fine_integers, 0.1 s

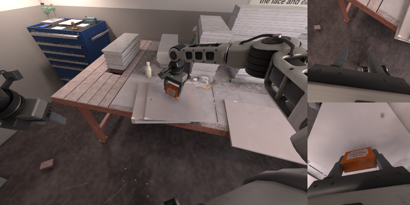R 554 -265 898, 0 0 -100, 84 55 0, 76. L 426 228 1001, 33 -9 -94, -26 -97 0, 55. Base. Head -17 46. Camera 117 -24 1317, 66 -20 -72, -29 -96 0
55431,-26492,89826,14937,27621,-4,7552,42574,22789,100066,30244,-3956,5348,5531,0,0,0,-2989,8065

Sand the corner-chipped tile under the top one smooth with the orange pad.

52355,-21567,91226,12507,28896,-29,7252,42582,22809,100068,30241,-3954,5350,5531,-13,9,0,-2962,8056
